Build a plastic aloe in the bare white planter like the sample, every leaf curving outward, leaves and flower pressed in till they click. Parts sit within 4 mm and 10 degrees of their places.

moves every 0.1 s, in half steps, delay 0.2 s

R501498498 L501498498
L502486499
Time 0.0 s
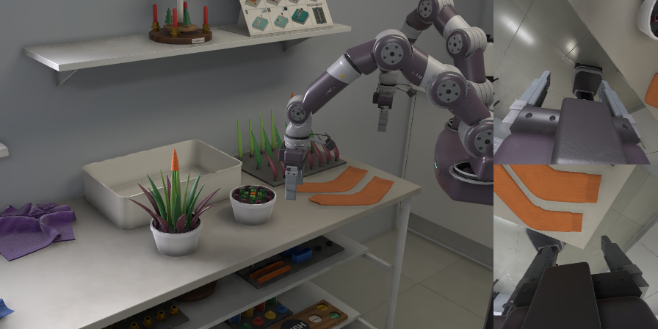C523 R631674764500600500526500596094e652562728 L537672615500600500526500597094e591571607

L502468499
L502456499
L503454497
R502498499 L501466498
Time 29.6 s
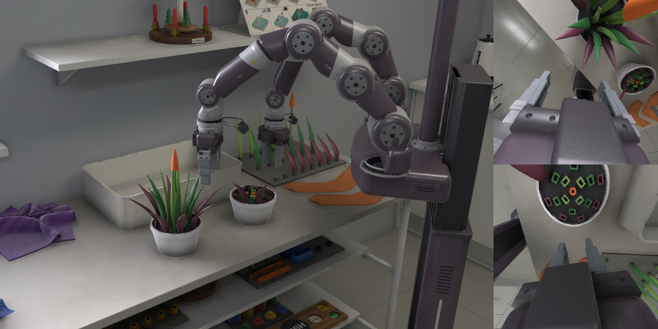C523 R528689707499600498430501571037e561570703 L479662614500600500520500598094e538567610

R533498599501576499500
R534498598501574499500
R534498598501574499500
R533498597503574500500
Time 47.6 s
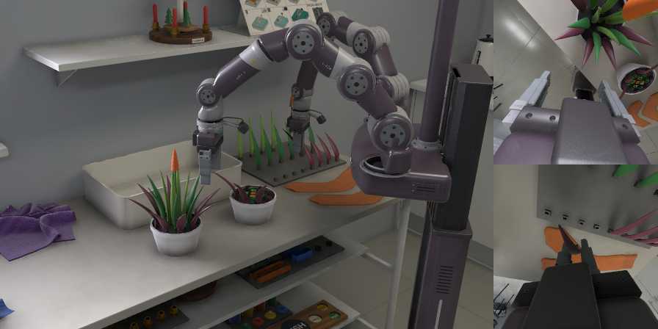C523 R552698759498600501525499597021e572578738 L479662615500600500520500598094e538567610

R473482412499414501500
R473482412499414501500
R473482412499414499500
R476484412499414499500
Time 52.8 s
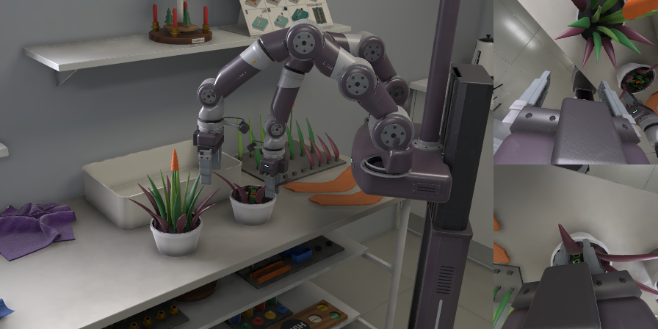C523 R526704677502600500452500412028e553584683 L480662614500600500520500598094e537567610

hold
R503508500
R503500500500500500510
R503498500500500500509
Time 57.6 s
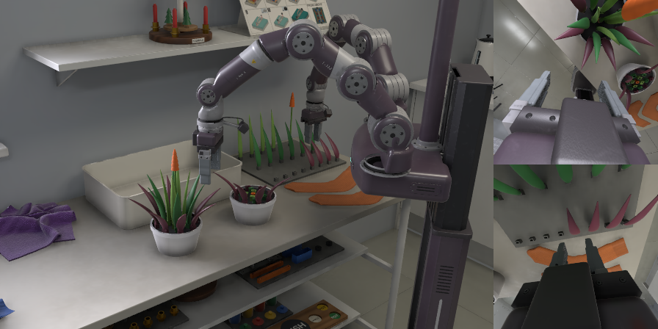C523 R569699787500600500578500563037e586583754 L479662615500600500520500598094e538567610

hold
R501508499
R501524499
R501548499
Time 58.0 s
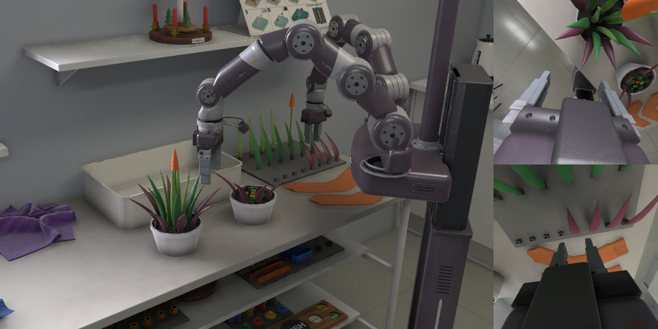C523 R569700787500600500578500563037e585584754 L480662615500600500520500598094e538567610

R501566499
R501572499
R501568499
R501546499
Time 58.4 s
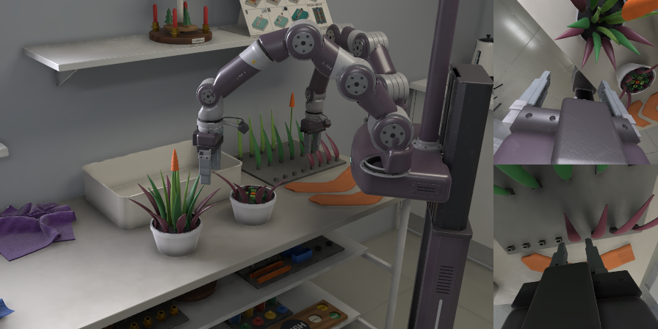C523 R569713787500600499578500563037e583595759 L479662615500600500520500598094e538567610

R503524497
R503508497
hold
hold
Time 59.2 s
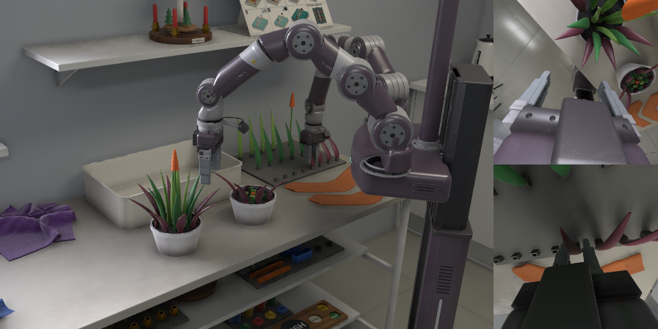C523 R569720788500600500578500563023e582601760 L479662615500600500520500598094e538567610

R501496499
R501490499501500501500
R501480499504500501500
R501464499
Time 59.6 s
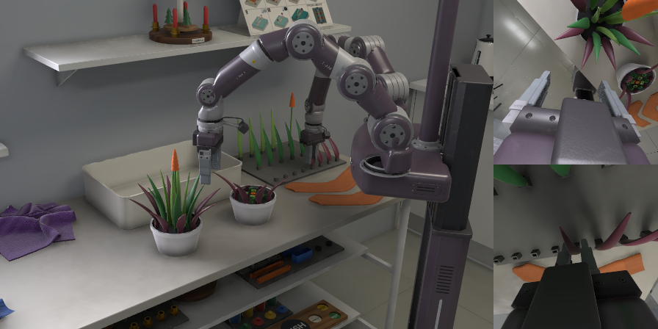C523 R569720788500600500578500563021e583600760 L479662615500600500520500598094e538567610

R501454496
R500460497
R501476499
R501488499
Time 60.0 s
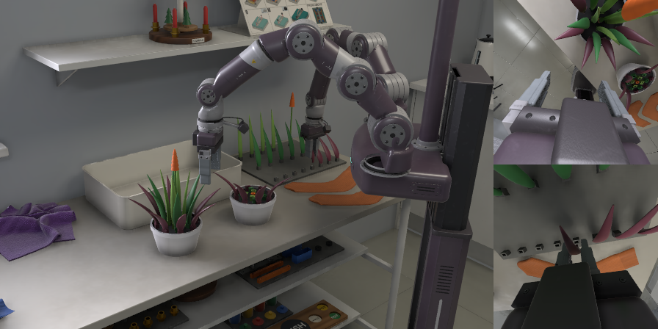C523 R569712787499600502578499563021e584593758 L480662615500600500520500598094e538567610

R501496499
hold
hold
R500484494
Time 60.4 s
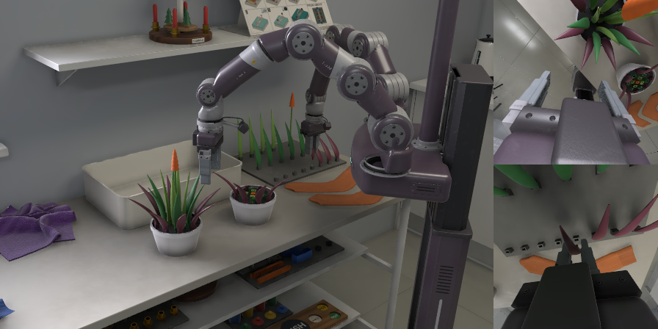C523 R569711787499600501578500563021e584592757 L479662615500600500520500598094e538567610

R494468489
R476456467500498500500
R457452441499496501500
R441456420499492501500
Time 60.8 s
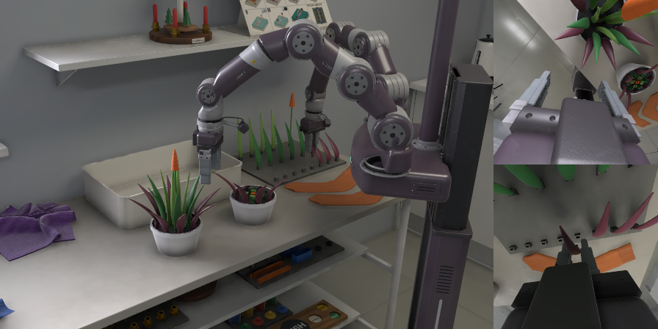C523 R568706786499600502578499563021e584589756 L480662615500600500520500598094e538567610

R430464407500488500500
R429472403500488500500
R427476402497488500500
R427478402496488502500
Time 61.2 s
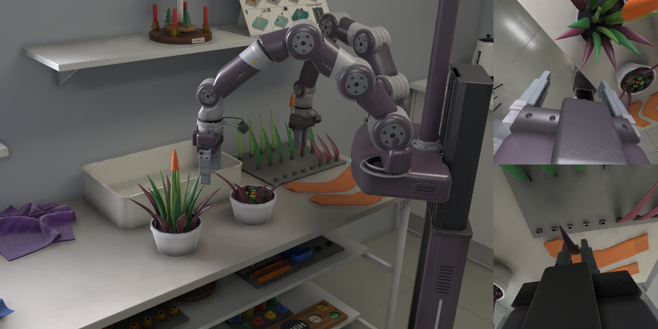C523 R552697766500600503573498569021e574579741 L479662615500600500520500598094e538567610

R427478402499486501500
R426478401499486501500
R427478402499488501500
R427478402499488501500
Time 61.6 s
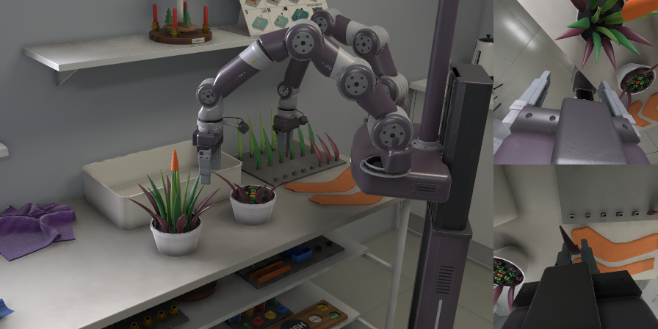C523 R536693745500600502566499575021e565575726 L479662615500600500520500598094e538567610

R427480402497488500500
R427480402497488500500
R427480402499486501500
R426480401499486501500
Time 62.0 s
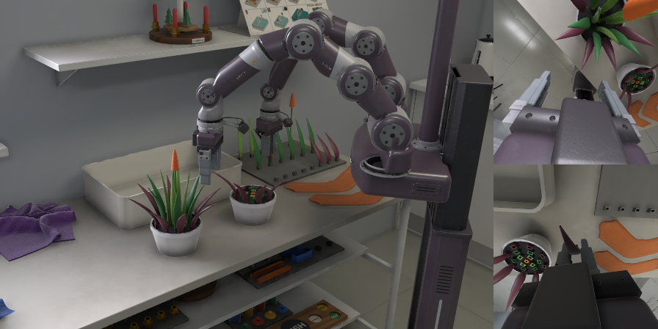C523 R520689724500600502559498581021e558574712 L479662614500600500520500598094e538567610

R427484402497488500500
R429490406499490501500
R433500410499490501500
R450518431
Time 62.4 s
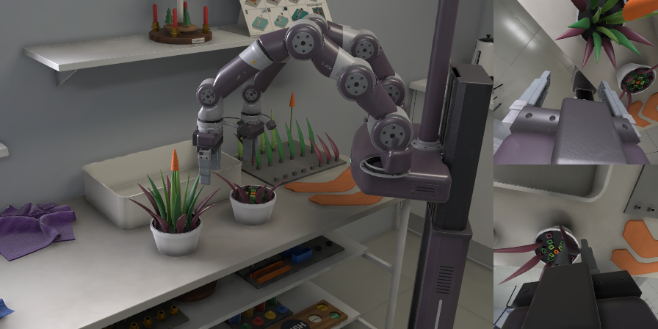C523 R504685704500600502551498586021e552578699 L479662614500600500520500598094e538567610

R469534457497496503500
R487538479
R497532494
R503520500
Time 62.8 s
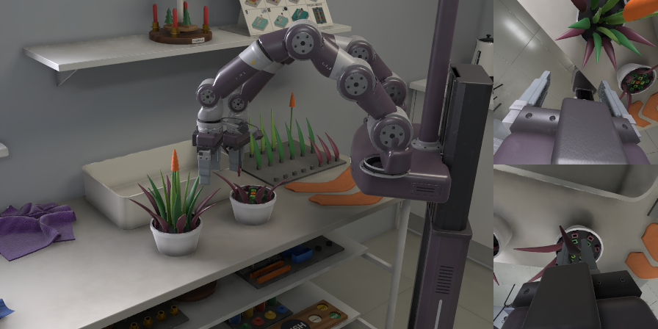C523 R496691693499600501548499588022e546586694 L479662614500600500520500598094e538567610

hold
R503500500
hold
hold
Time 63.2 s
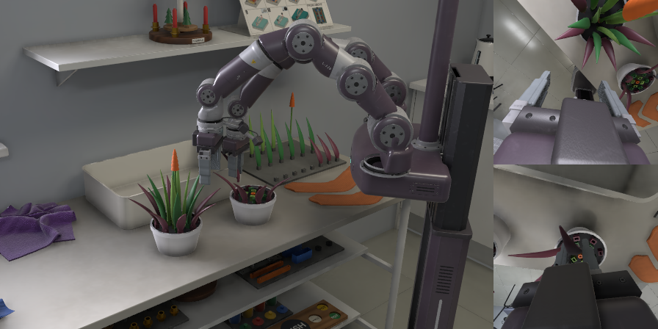C523 R496694693499600501548500588026e546588694 L479662614500600500520500598094e538567610

hold
hold
R503498503
hold
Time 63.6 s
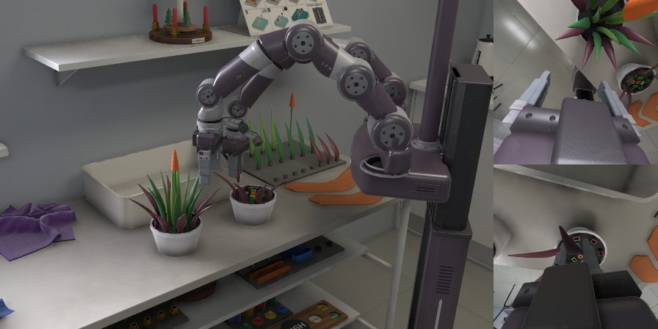C523 R496694693499600501548500588027e546588694 L479662614500600500520500598094e538567610

R503500503
hold
R501498501
hold
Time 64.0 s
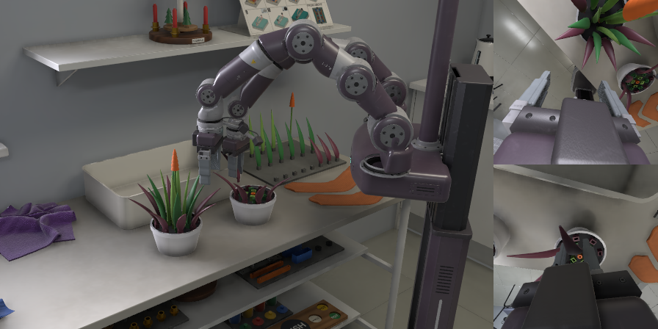C523 R496694694499600501548500588028e546588694 L479662614500600500520500598094e538567610

R501504501
R500518500
R499528501
R499530501
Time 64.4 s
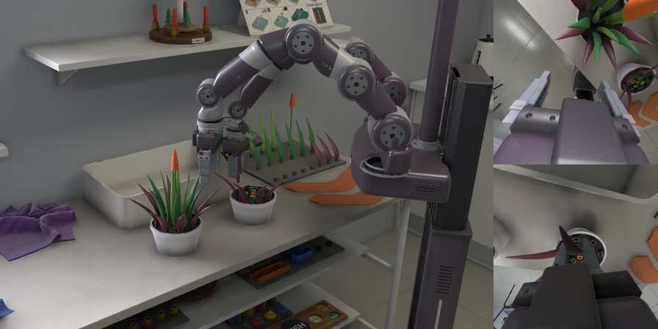C523 R496696694499600501548500588028e545590694 L479662614500600500520500598094e538567610

R501526501
R503518500
R503508500
hold
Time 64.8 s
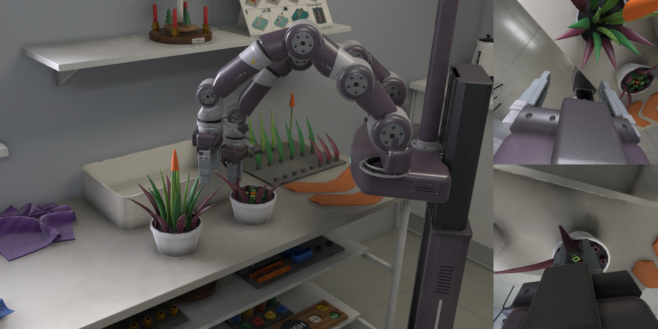C523 R495702694499600501548500588028e543594694 L479662614500600500520500598094e538567610

hold
R501506501
R501512501
R503514500
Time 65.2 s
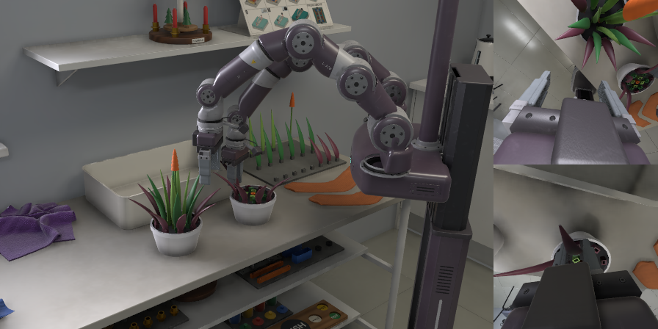C523 R495703694499600501548500588028e543595694 L479662614500600500520500598094e538567610

R503516500
hold
hold
hold
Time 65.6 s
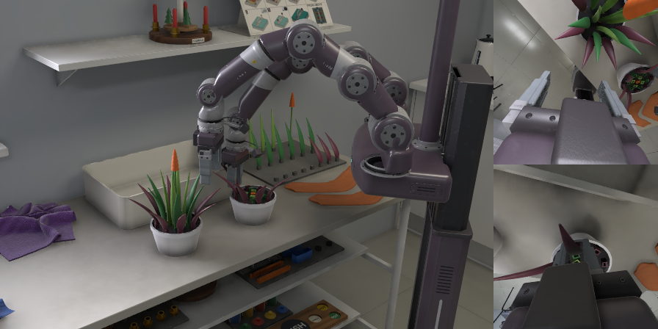C523 R495704694498600502548500588028e543596694 L480662614500600500520500598094e538567610

hold
R503506500
R503498500499500499510
R503498500499500499509
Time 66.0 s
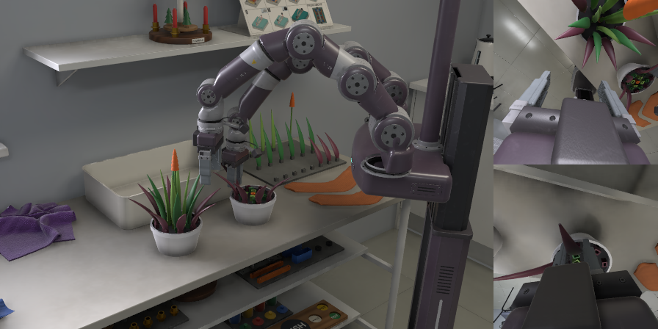C523 R495704694498600502548500588028e543596694 L480662614500600500520500598094e537567610

hold
hold
hold
hold
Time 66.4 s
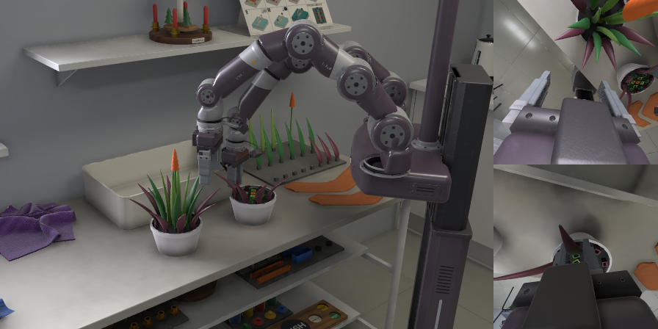C523 R495704694499600501548500588037e543595694 L479662614500600500520500598094e538567610

R501494501
R501480501
R506464503
R513440512
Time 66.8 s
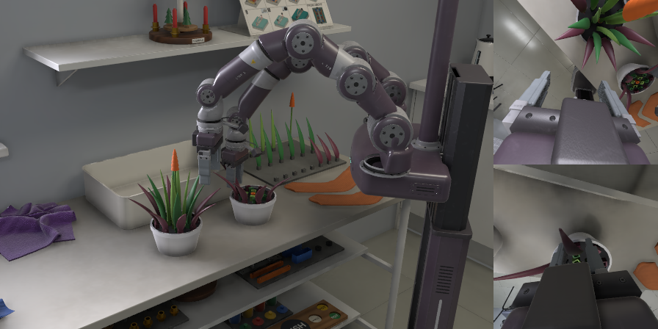C523 R495702694499600501548500588037e543594694 L479662614500600500520500598094e538567610

R522424526500502500500
R541430550499506499500
R560448573499508499500
R571474588500510497500
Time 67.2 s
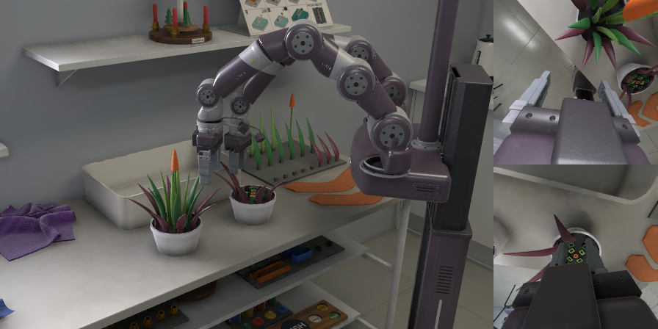C523 R499690698498600501549500587037e547585696 L479662614500600500520500598094e538567610

R578492595501512499500
R581504598501512499500
R581510595500512497500
R582512596500512497500
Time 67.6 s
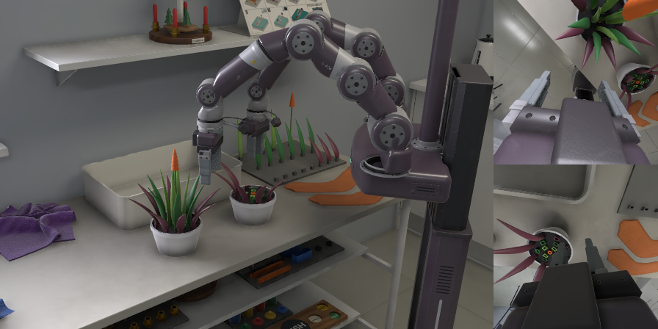C523 R516686719498600500557501582037e558573709 L479662614500600500520500598094e538567610

R581512598501510499500
R582510599501510499500e529494566 Le500502503
R581506598501512499500
R581504598501512499500
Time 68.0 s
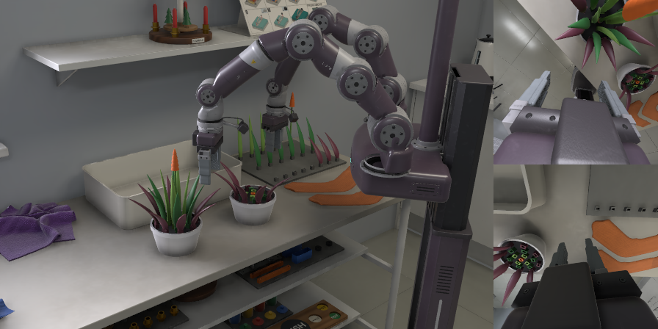C523 R533688740499600500563501577037e565572723 L480662614500600500520500598094e538567610

R582504596501512499500
R582502596501512499500
R584500598503510497500
R582498596503510497500
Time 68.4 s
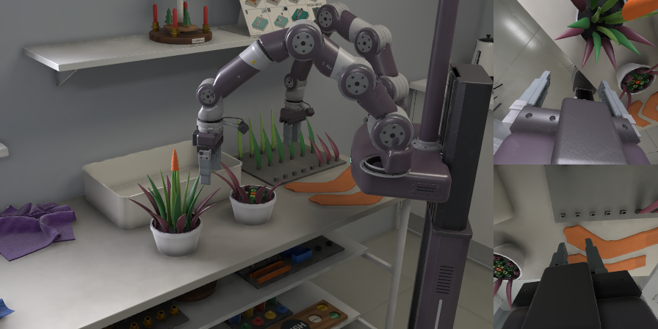C523 R551689761499600499570502571037e575572737 L480662615500600500520500598094e538567610

R582500596501512499500
R581506595501512499500
R579512594501510499500
R568524577501506499500
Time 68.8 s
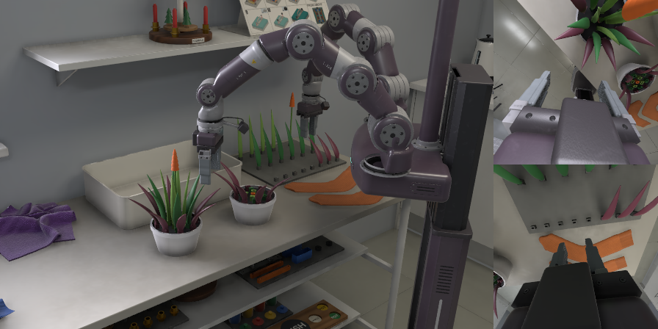C523 R568689782499600499576501565037e586575749 L480662615500600500520500598094e538567610

R550532558503504497500
R528534532
R510532510
R504520498
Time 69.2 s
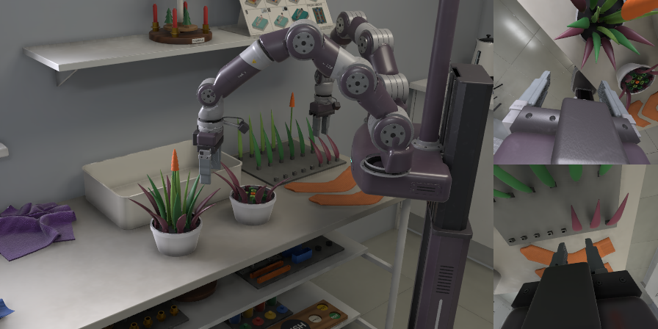C523 R579696795500600499578500563037e592582758 L480662615500600500520500598094e538567610

R503506497
R501500499
hold
hold
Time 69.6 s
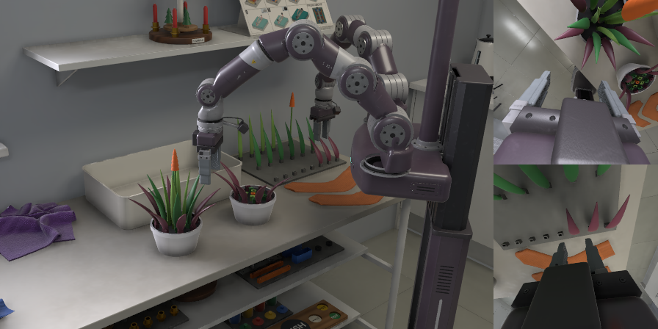C523 R579699795500600500578500563037e592584759 L479662615500600500520500598094e538567610

hold
hold
hold
R501496496
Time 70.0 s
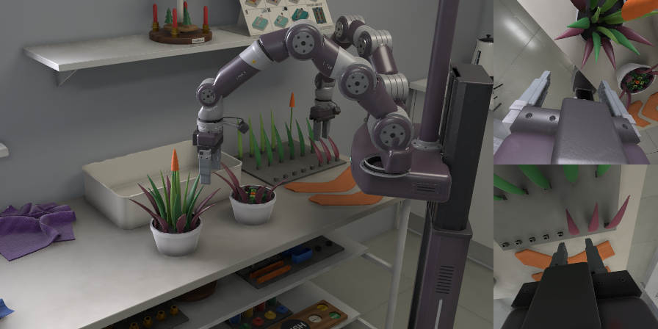C523 R579699795500600500578500563037e591584759 L479662615500600500520500598094e538567610

hold
R501498496
hold
hold
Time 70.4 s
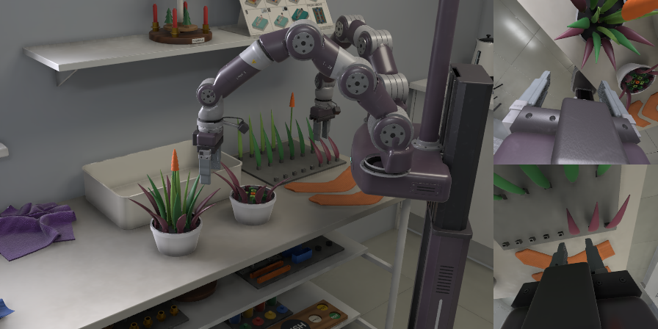C523 R579699795500600500578500563037e591584758 L480662615500600500520500598094e538567610

R501510499
R503524497
R501546496
R500566497
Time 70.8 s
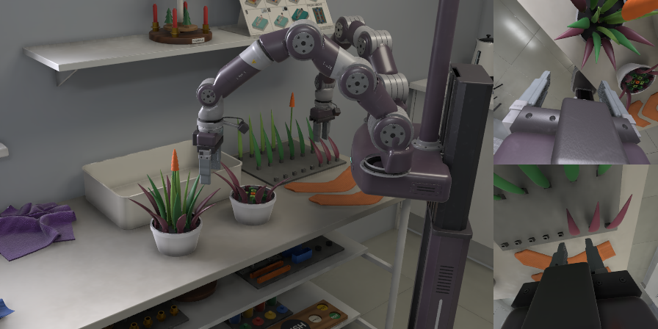C523 R579701795500600500578500563037e591586759 L480662615500600500520500598094e538567610

R501574499501500501500
R501566499
R503544497
R501524496
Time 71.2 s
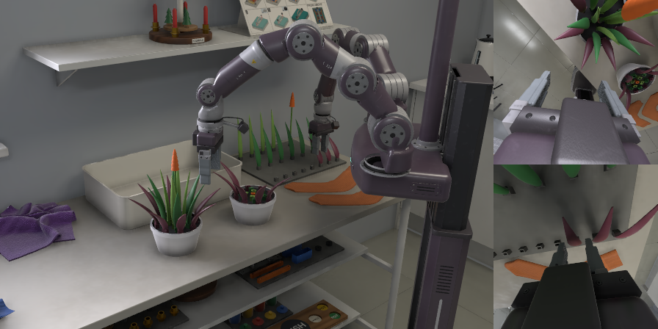C523 R579717795500600500578500563037e590598764 L479662615500600500520500598094e538567610

R500508497
hold
R501498499
R501498499500500500463
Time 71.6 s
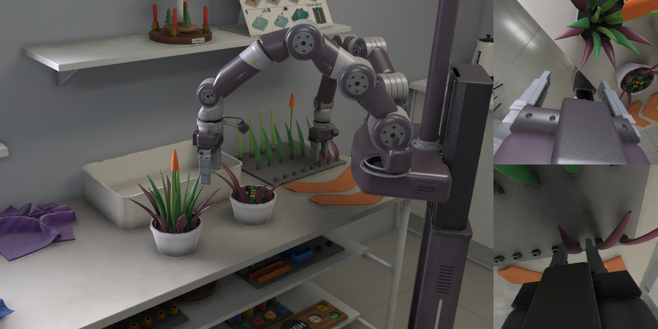C523 R579720795500600500578500563037e589601764 L480662615500600500520500598094e538567610

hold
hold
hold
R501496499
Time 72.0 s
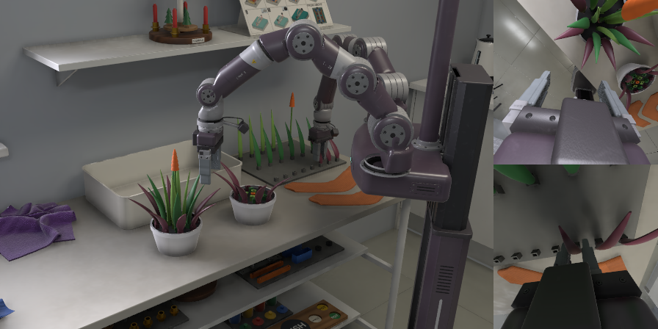C523 R579720795500600500578500563022e589602764 L480662615500600500520500598094e538567610

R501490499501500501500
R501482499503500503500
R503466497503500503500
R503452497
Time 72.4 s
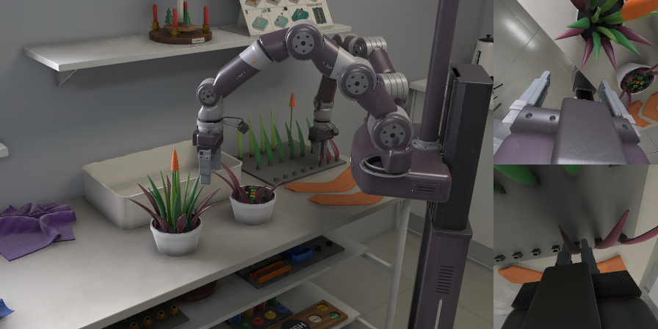C523 R579719795499600501578500563021e590600764 L479662615500600500520500598094e538567610

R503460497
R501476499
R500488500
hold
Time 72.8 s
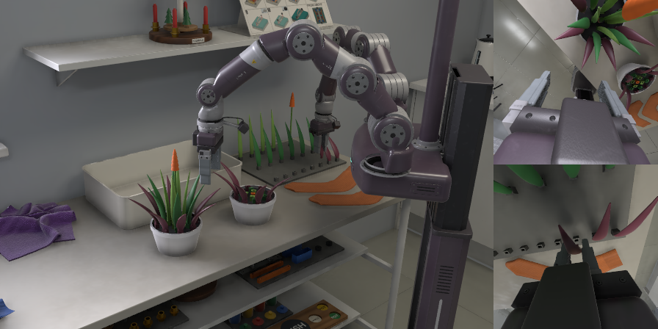C523 R579711795499600502578500563025e591593762 L480662615500600500520500598094e538567610

hold
hold
R501484496
R497470489
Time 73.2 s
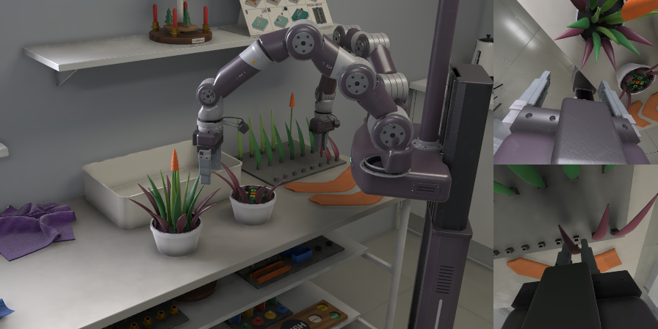C523 R579711795499600502578500563021e590593762 L479662615500600500520500598094e538567610

R480458465500506500500
R463454440500516500500
R452460419499526501500
R445468407499532501500
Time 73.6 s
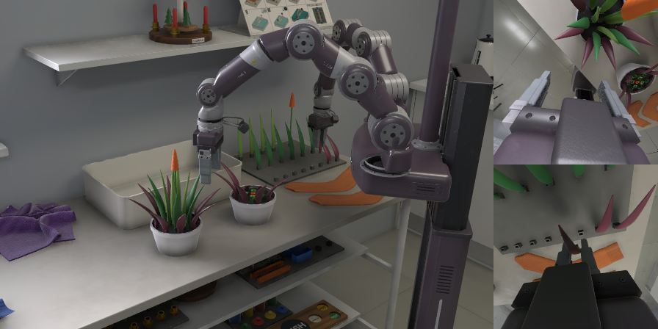C523 R574703788499600502581499558021e588585756 L480662615500600500520500598094e538567610

R439476402497536500500
R439480402497538500500
R440482400497538503500
R442482399497538503500
